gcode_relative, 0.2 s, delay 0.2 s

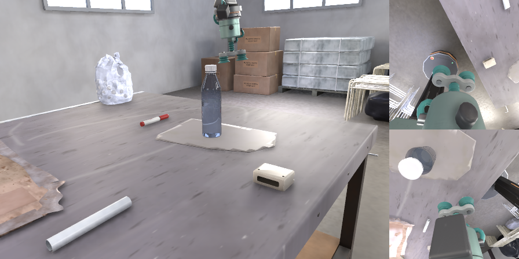R 503 -592 243, -11 3 -99, -99 7 11, 40. L 522 -87 353, 0 0 -100, 0 -100 0, 40. Camera 674 204 317, -7 -95 -31, -100 9 -3

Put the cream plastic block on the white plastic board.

T1 G91 G1 X-11.6 Y41.5 Z-19.8 A-0.3 B-1.0 C0.0 S40.0
